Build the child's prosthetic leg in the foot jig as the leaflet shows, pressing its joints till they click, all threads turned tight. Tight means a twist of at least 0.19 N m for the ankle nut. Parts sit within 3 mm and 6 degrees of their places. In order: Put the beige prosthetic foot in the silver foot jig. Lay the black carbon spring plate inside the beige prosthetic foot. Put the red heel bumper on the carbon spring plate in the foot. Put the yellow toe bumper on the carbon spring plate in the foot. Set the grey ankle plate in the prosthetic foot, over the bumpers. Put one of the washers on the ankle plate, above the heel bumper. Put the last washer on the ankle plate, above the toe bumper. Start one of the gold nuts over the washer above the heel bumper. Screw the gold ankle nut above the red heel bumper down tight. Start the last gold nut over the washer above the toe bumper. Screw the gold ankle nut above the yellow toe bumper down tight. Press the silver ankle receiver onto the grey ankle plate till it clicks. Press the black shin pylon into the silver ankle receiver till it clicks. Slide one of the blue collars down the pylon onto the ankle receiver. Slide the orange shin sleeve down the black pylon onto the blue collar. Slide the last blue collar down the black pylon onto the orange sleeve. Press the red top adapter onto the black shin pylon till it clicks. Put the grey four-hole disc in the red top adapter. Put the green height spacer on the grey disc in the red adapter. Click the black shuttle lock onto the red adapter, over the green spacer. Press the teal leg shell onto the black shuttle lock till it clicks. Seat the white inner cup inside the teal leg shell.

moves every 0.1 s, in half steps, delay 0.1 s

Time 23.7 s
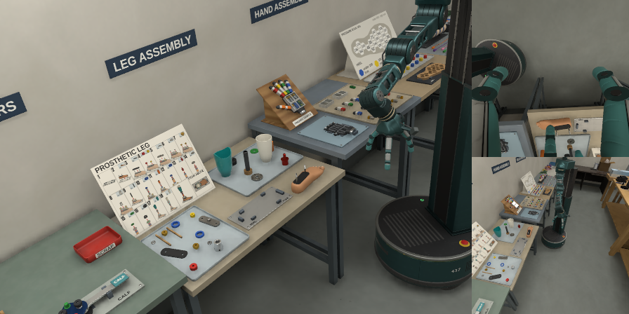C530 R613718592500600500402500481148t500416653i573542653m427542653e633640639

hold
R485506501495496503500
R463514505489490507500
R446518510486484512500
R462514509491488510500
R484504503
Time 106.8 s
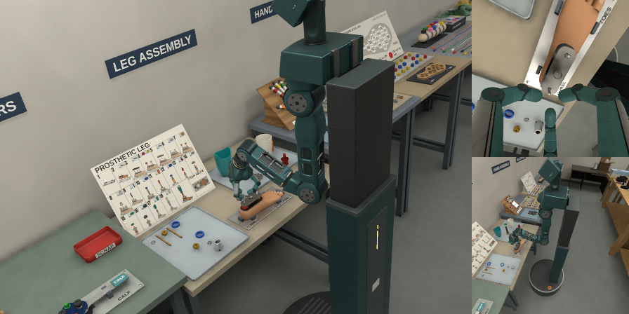C530 R473756602501600500566499425029t500477636i520511636m480512636e538725562

R430518435498478501500
R433524435498478501500
R433530435500476503500
R434534437500476503500
R437540440500476500500
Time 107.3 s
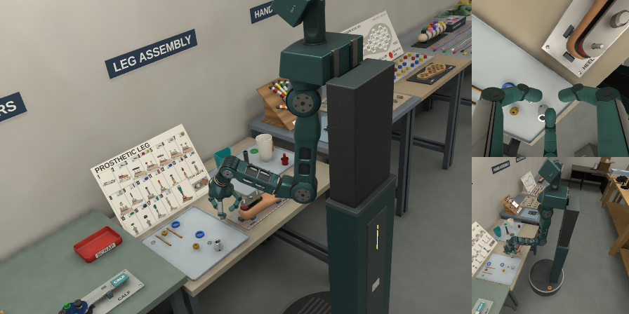C530 R454763584500600500581500441029t500477636i520511636m480512636e530725563

R439544443500478500500
R447544450498480501500
R457540460498482501500
R471528472500488503500
R484516485500494503500
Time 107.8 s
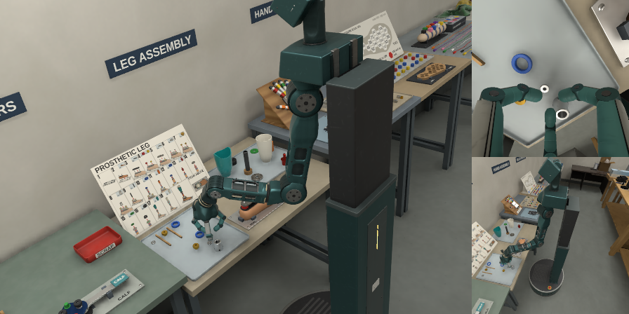C530 R441774571501600501590499456029t500477636i520511636m480512636e522724562

R492508493
hold
hold
hold
hold
R498514504
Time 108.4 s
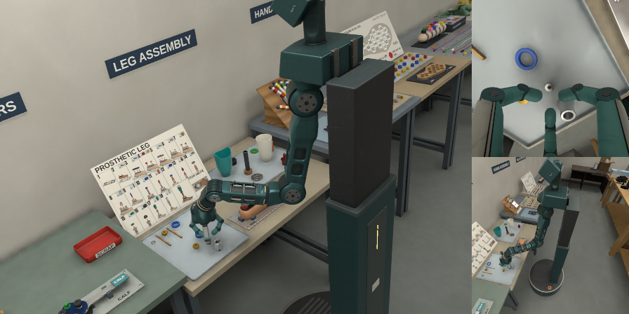C530 R440775570500600500590500457029t500477636i520511636m480512636e522723562

R498528507
R498532504
R500530503
R498526501
R500520500
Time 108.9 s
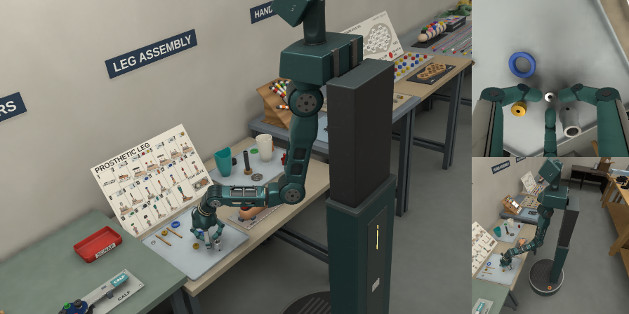C530 R440783571500600500590500457029t500477636i520511636m480512636e521723563

R500512500
hold
hold
Rt500503501i498499501m502499501
Rt500505501i496498501m504498501
hold
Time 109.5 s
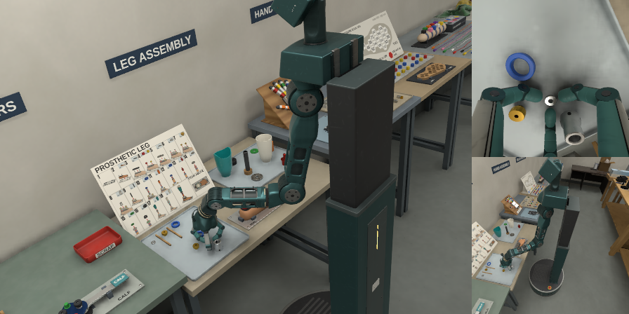C530 R439784571500600500590501457026t500479636i519511636m481511636e521723563

Rt500504500i496498500m504498500
Rt500504500i496497500m504497500
Ri496498500m504498500
Rt500503500i496498500m504498500
Rt500504500i496498500m504498500
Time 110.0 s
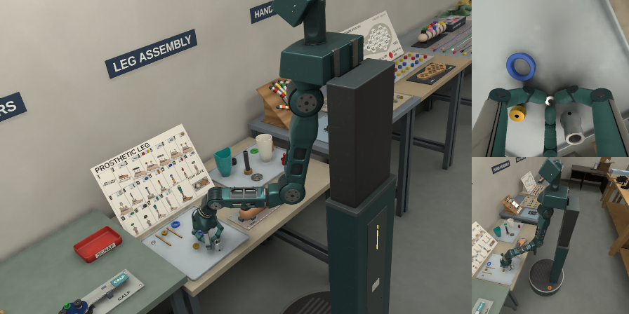C530 R439784571499600500590501457015t500485637i514508637m486508637e521723563

Rt500500499i499499499m501499499
Rt500501498i496498497m504498497
Rt500502498
hold
Rt500502499
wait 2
R503488500
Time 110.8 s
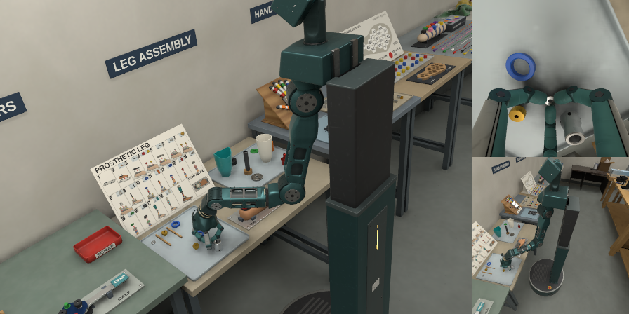C530 R439784571500600500590500457014t500485636i513508636m486508636e521723563

R502472503
R501460517500504500500
R504456535500510500500
R508452557500518500500
R511450574499522498500
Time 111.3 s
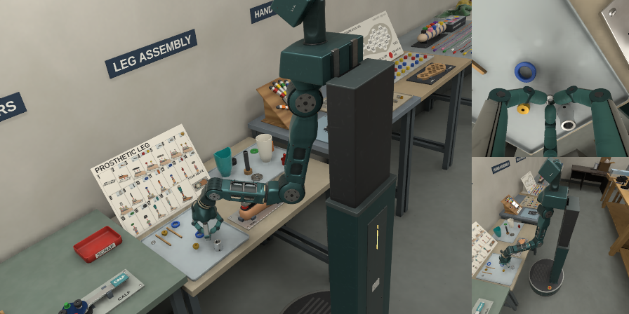C530 R441773579500600500587500450014t500485636i513507636m486508636e521723564

R522448579499524498500
R537448575502526499500
R552452566502526499500
R565456556502524499500
R579466541502526499500
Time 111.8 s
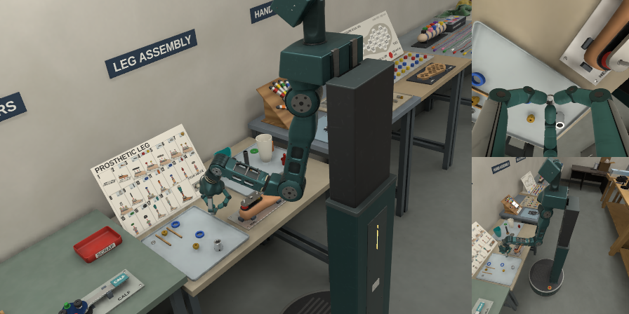C530 R452760598500600500573500431014t500485636i513507636m486508636e524724567

R586476527500526500500
R581488514500522500500
R571496504502518499500
R552500498500514497500
R532500499500508497500
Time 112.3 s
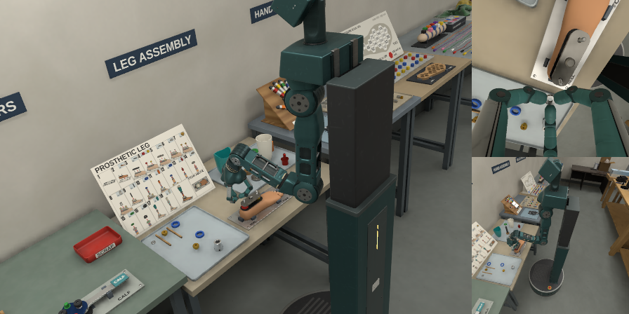C530 R472756602500600500558500418014t500485636i513507636m486508636e537725562

hold
R503502500
hold
hold
hold
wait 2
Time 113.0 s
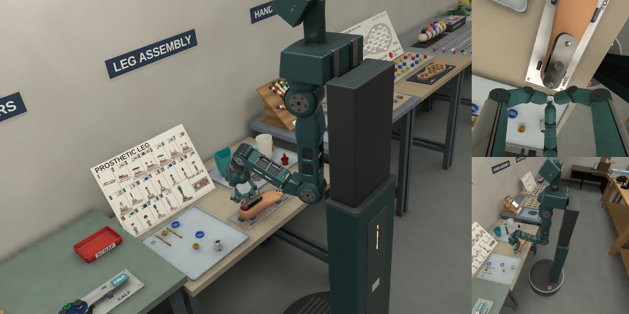C530 R474756602501600500557500418014t500485636i513507636m486508636e539725562

R506504508497500502500
R512510516495500504500
R511514514
R506516508498500501500
R502516503
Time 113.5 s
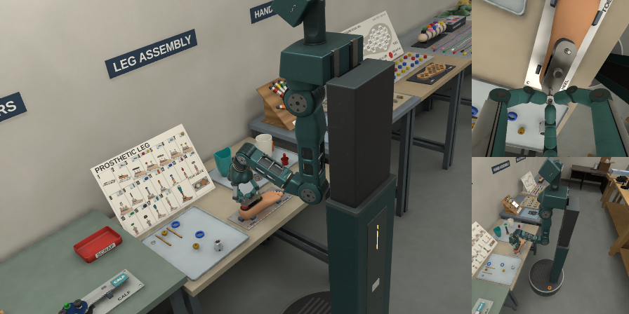C530 R476759604499600497557499418014t500485636i513507636m486508636e540725561

R501514502
R500508500
hold
hold
R500506500
R500514500
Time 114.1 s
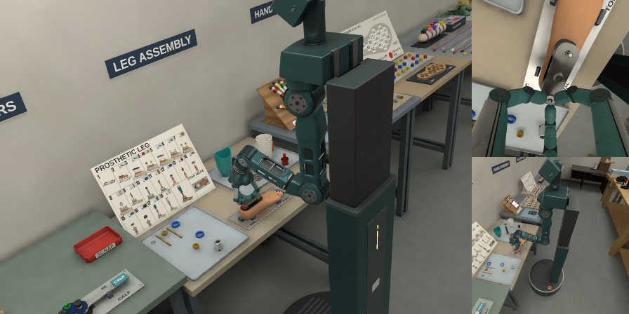C530 R476761604499600498557499418014t500485636i513507636m486508636e541725560

R500516500
R500514500t500501499i498498498m502498498
Ri499499500m501499500
R500502500t500499500i501500500m499500500
Rt500498500i501501500m499501500
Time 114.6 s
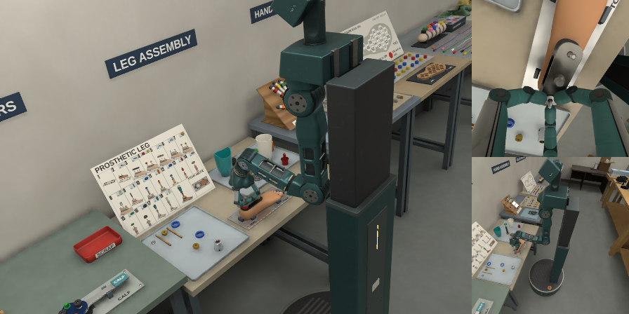C530 R476764604499600498557499418014t500485635i513507636m486508636e542725560

R500502500t500497500i502501500m498501500
Rt500497500i503502500m497502500
Rt500495500i505503500m496503500
Rt500496501i504503501
hold
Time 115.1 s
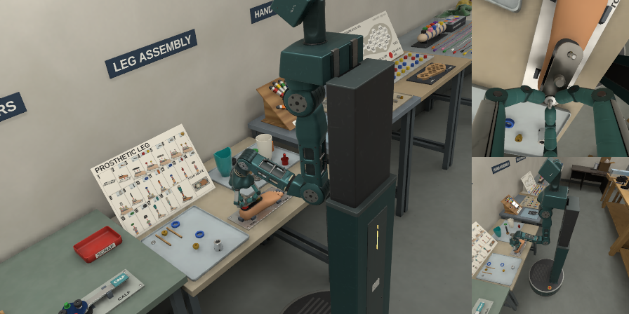C530 R476765604499600498557499418023t500480636i517510636m483510636e542725560

Ri502501501m499501501
Rt500499501
hold
Rt500499500i502501501
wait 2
R500490500
R500476500t500499500i502501501m499501500
R500460500i501500500
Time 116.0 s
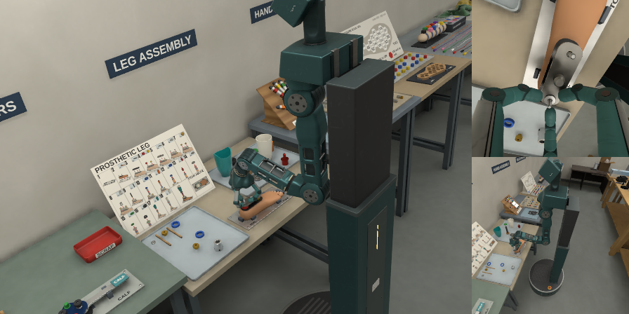C530 R476763604499600498557499418028t500477636i520512637m481511637e541725560

R501452502
R501462502
R500476500
R500488500
hold
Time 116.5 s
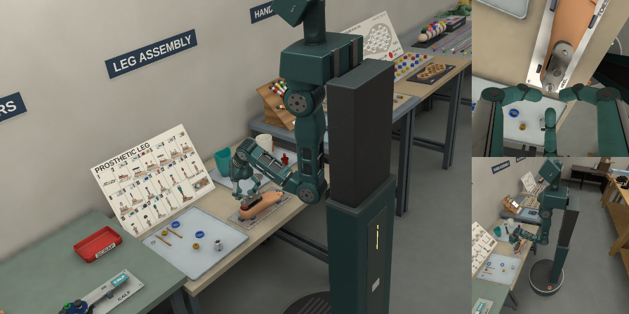C530 R476754604498600498557499418030t500477636i521512637m480512637e538725562

hold
hold
B504500500
B516500500
B532500500
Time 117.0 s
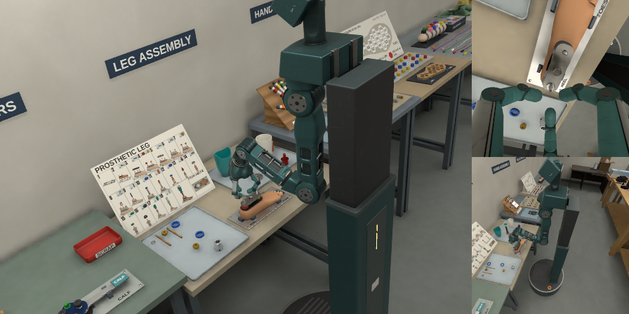C530 R475753606498600498557499418030t500477636i521512637m480512637e536725564

B545500500
B550500499
B548500499
B538500500
B522500500
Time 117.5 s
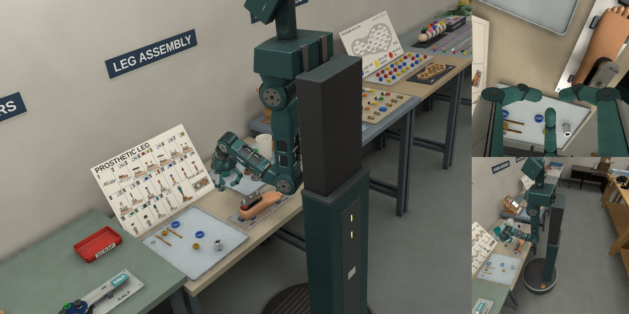C530 R456754624499600497557498418030t500477636i521512637m480512637e519725581

hold
hold
hold
hold
hold
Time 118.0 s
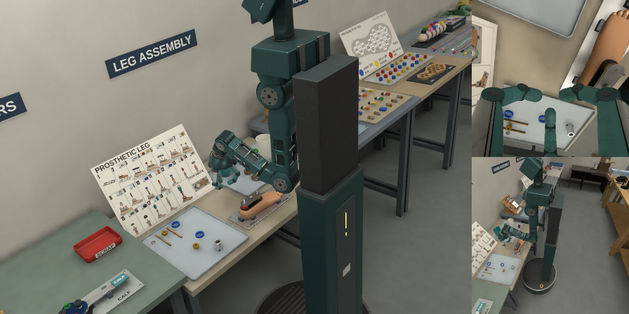C530 R456753624498600498557499418030t500477636i521512637m480512637e518725582

hold
hold
hold
hold
hold
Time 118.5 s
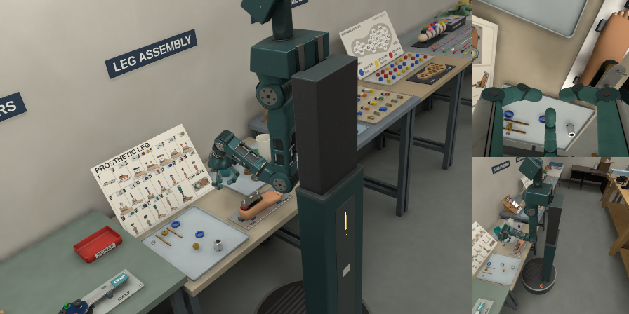C530 R456753624499600498557499418030t500477636i521512637m480512637e518725582

R484506492500498500500
R465510481500496500500
R443516465500492500500
R424522453500490500500
R413524448502488499500
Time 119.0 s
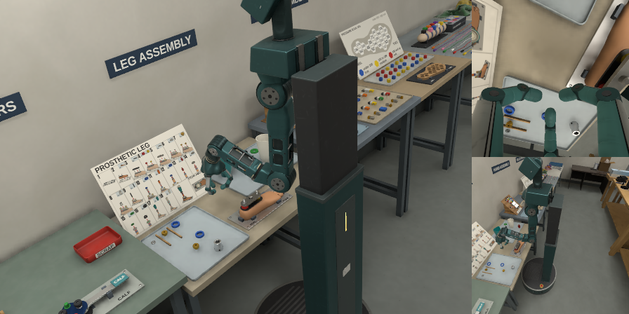C530 R444757618499600498561499421030t500477636i521512637m480512637e512725584

R410526448503488500500
R410526448501488502500
R412524447498488501500
R412524447498488501500
R412524447501488502500
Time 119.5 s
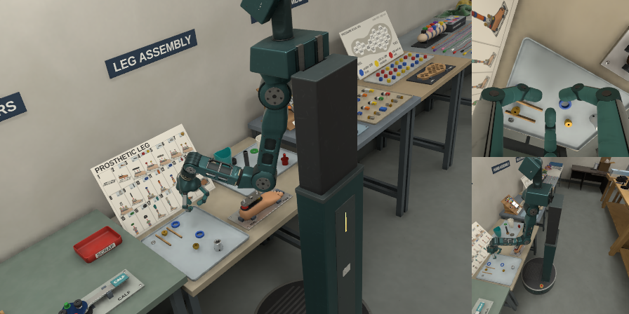C530 R419764603500600499570499429030t500477636i521512637m480512637e495722585

R410524448501488502500
R413524448500488500500
R413526448500488500500
R413526448501488502500
R418522452500488503500
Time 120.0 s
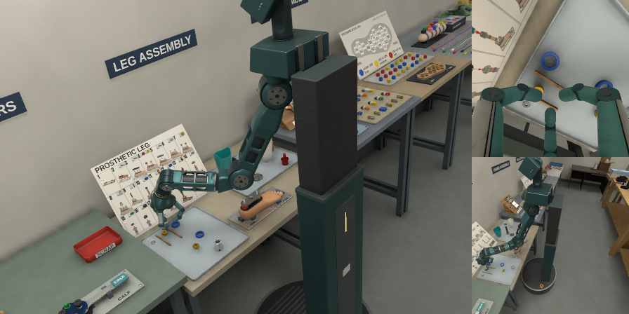C530 R395771588501600500578499437030t500477636i521512637m480512637e474713580

R427520457500490503500
R447514470501494502500
R468508481500496500500
R487504492
hold
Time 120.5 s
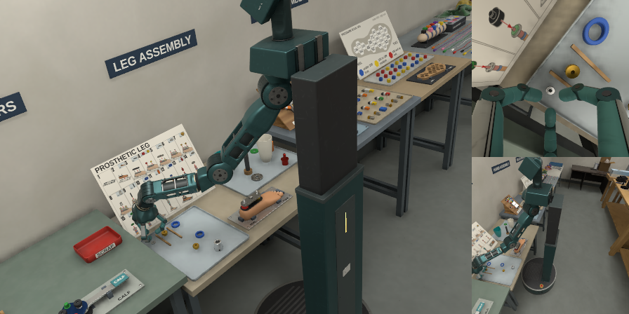C530 R382775581501600500581499442030t500477636i521512637m480512637e461704577

hold
hold
hold
R512498496500496500500
R526496491499490498500
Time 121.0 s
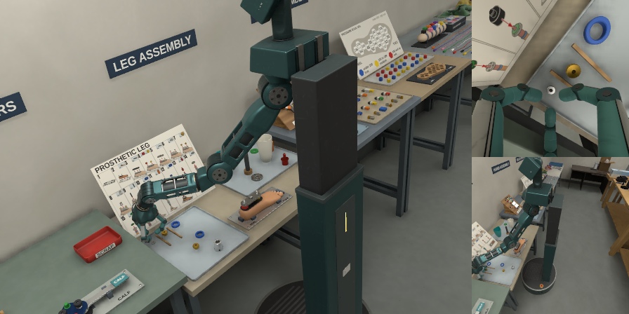C530 R383774581500600500582500443030t500477636i521512637m480512637e462705577

R547492479496482495500
R564486472497476492500
R567488472496476491500
R559490475496480491500
R542492483496486495500
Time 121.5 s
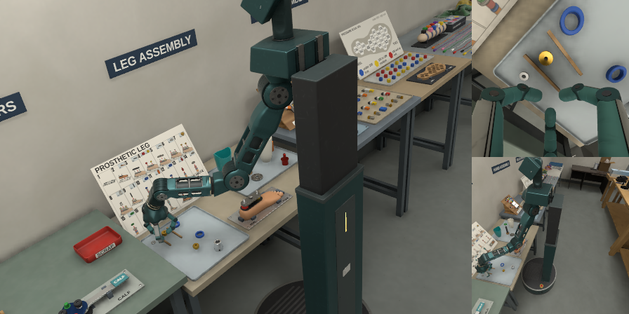C530 R399771574506600498591493460030t500477636i521512637m480512637e476714577

R524496489498492497500
R512498496
R502500499499498498500
R498500501
hold
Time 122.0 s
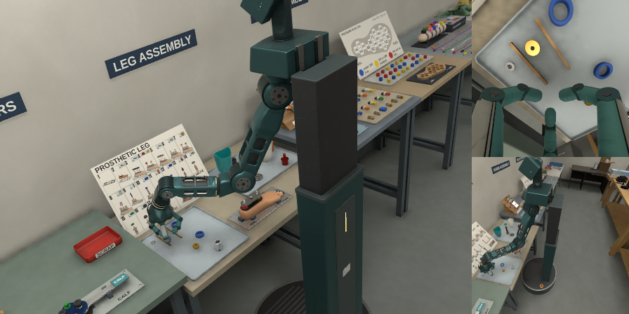C530 R402771573508600497593491464030t500477636i521512637m480512637e479716577

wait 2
Rt500494500i505503500m495503500
Rt500490503i509505503m490506503
Rt500487507i513508510m486508510
Rt500485515i513507514m487508514
Rt500484513i516509512m485509512
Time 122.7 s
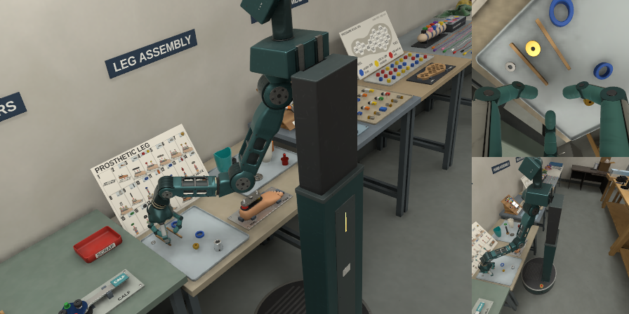C530 R402771573508600497593491464055t500465642i531518644m468518644e479716577

Rt500483507i516509506m485509506
Rt500481502i516509502m484509502
Rt500480500i516509500m484509500
Rt500481500i516509500m484509500
Rt500482500i516509500m484509500
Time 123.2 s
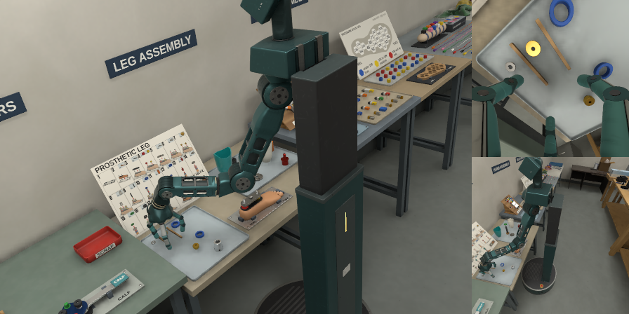C530 R402771573508600497593491464112t500435653i556532653m445532653e479716577

R500502500t500486501i515509500m485509500
R502510499t500488499
R502518499t500494499
R502524499t500498499
R502524499
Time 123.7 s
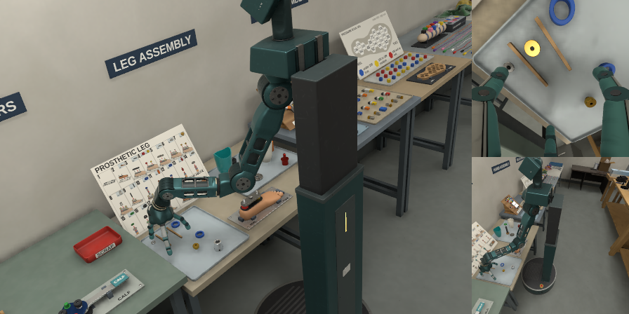C530 R402774573508600497593491464148t500416652i573542653m427542653e479716577

R500520500
R500514500
R500506500
hold
hold
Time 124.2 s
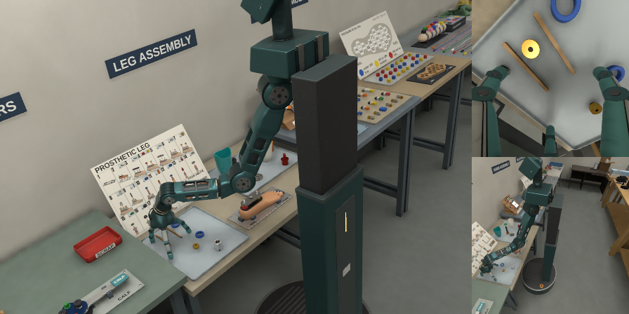C530 R402777572507600497593492464148t500415652i573542653m427542653e479716577

R510504493t500501501
R518504484
R523502477500500497500
R526502475
R526502475
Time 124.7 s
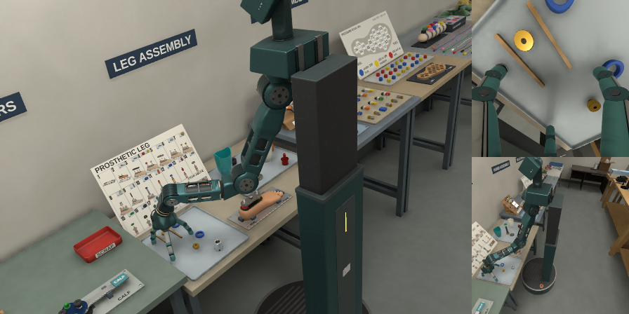C530 R405777569507600497593492464148t500414652i573542653m427542653e483718576

R526504475t500503501
R526504475
R526502475t500504502
R526502475t500504502
R526504475
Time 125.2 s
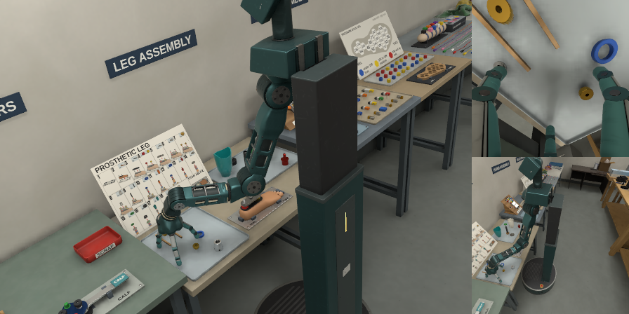C530 R412777562507600497593492464148t500415653i573542653m427542653e488720574

R528504474t500504501
R528504474
R526504475
R526502478t500501500
R526500491t500498499
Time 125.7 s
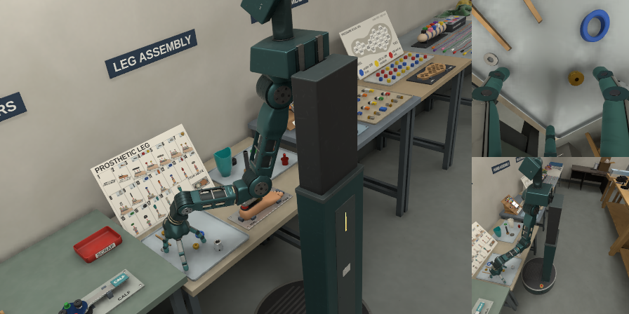C530 R419778555508600497593492464148t500418654i573542653m427542653e493721573

R527500502
R522494509
R512486509t500499500
R505480506
R501478502
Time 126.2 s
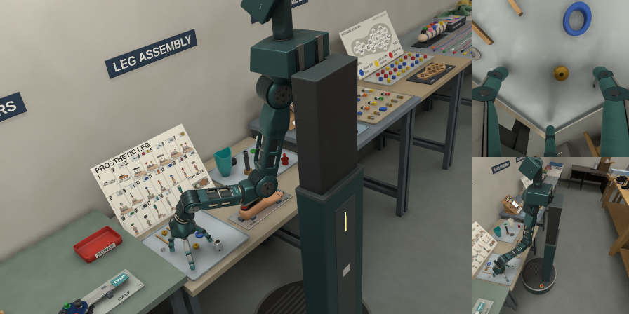C530 R424776556508600497593491464148t500416653i573542653m427542653e497722575

R500486500
R499494498
hold
Rt500503500i497498500m503499500
Rt500509500i492496500m507496500
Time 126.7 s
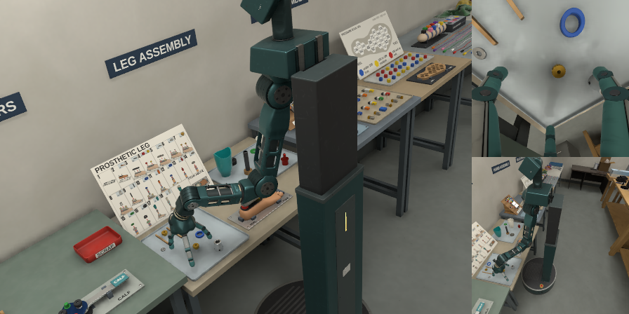C530 R424773556508600497593491464148t500416653i572542653m428542653e497722575

Rt500512500i490494500m510494500
Rt500510499i491495499m509495499
Rt500507499i491495499m509495499
Rt500505500i491495500m510495500
Rt500505500i490494500m511494500
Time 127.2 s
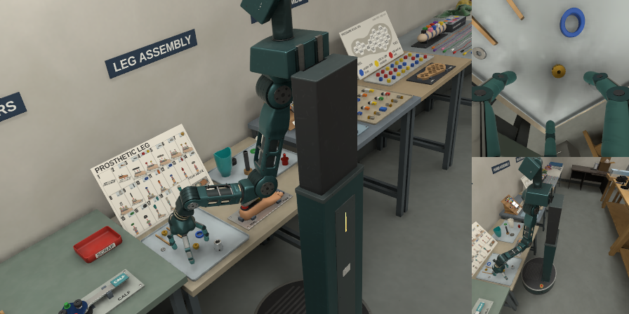C530 R424773556508600497593491464117t500431652i557533652m443533652e497722575

Rt500506500i490494500m511494500
Rt500508500i490494500m510494500
Rt500508500i490494500m511494500
Rt500508500i490494499m511494498
Rt500509500i490494494m510494493
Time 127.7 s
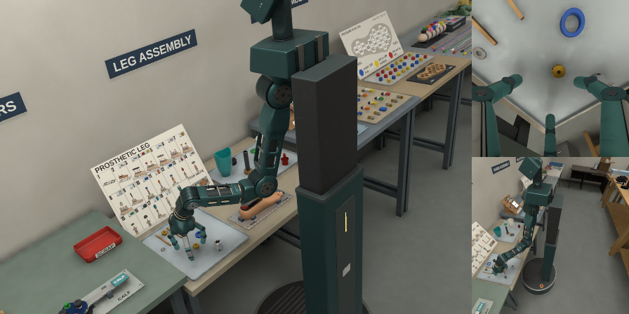C530 R424773556508600497593491464086t500442652i542524652m459524652e497722575

Rt500509500i490494490m510494489
Rt500509500i489494486m511494487
Rt500512495i490494490m510494491
Rt500512491i490494494m509495495
Rt500511488i492496498m507496498
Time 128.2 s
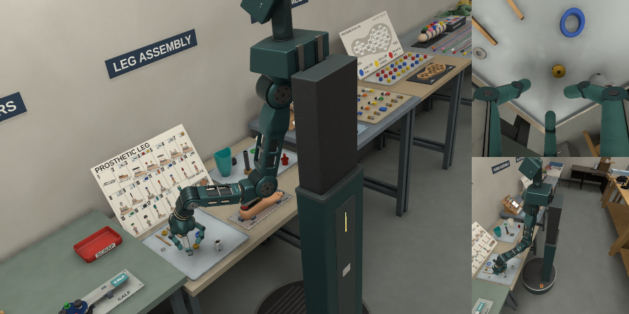C530 R424773556508600497593491464049t500460648i525515637m475514637e497722575

Rt500512489
Rt500510493
Rt500508497
Rt500505499
Rt500493503i498499499m502499499
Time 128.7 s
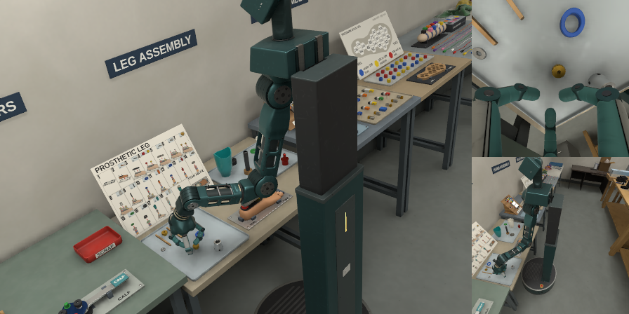C530 R424773556508600497593491464032t500474637i520512637m480512636e497722575

Rt500502500i500500499m501500500
Ri501500500
Rt500506498
Rm499500500
hold
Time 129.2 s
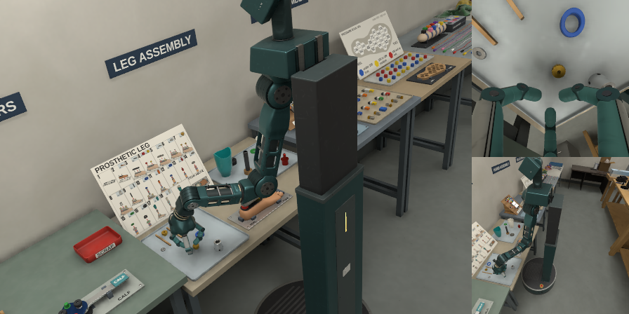C530 R424773556508600497593491464030t500477637i520512636m480512636e497722575

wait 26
R498500501
R492500503
R486502505501500502500
R482502506
R480502507501500504500
R478500507
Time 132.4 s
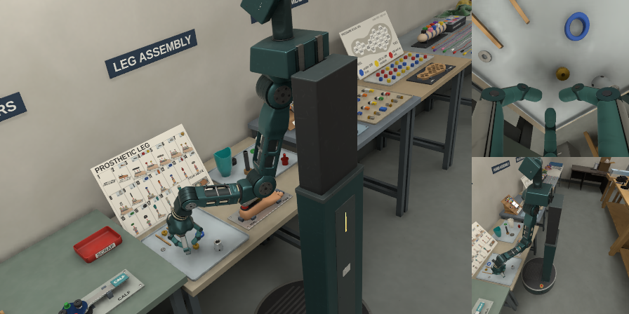C530 R421774557508600498593492464030t500477637i520512636m480512636e495722574

R476500508501500504500
R473502511
R473502511502500503500
R472502509
R474502509501500504500
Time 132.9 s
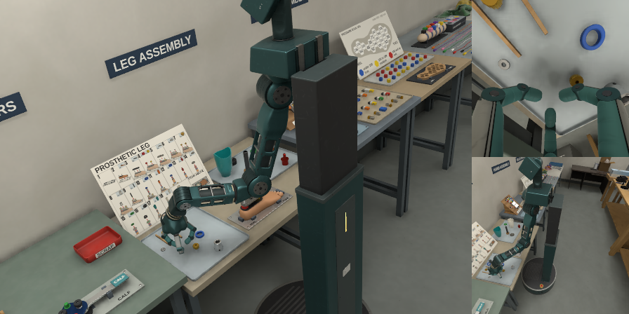C530 R414774560504600499593496464030t500477637i521512636m480512636e490720574

R474502509501500504500
R477502510502500503500
R476500508502500503500
R479500509
R480500507500500503500
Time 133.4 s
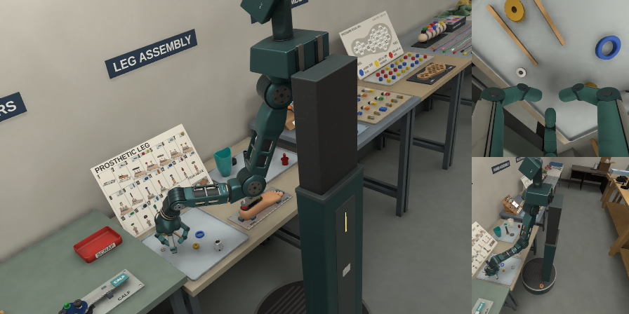C530 R407774562501600500593499464030t500477637i521512636m480512636e486719574

R486502505500500503500
R492502503
hold
hold
hold
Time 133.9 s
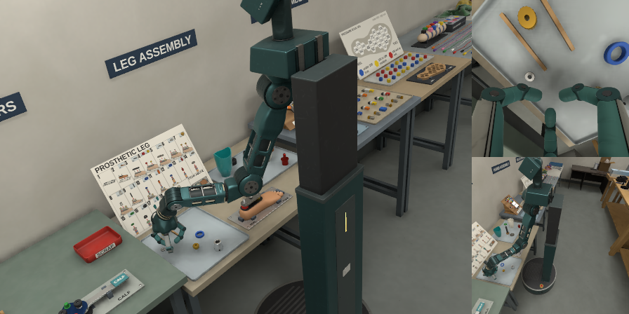C530 R404775563500600500593500464030t500477637i521512636m480512636e485718574

hold
R510494500499498498500
R522490499499494496500
R533486497498490491500
R540484497497486490500
R533486497497490492500
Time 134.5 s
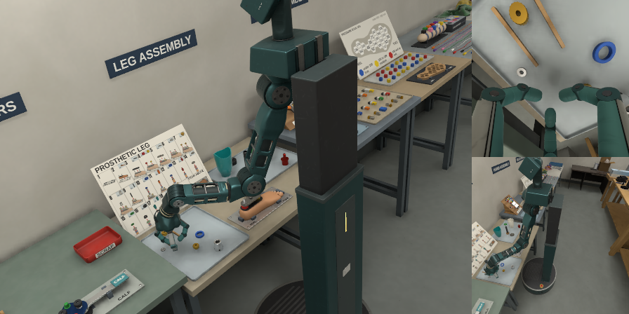C530 R411772563505600499595495470030t500477637i521512636m480512636e488720575

R522492499498494494500
R510496500
R503498500499498498500
hold
hold
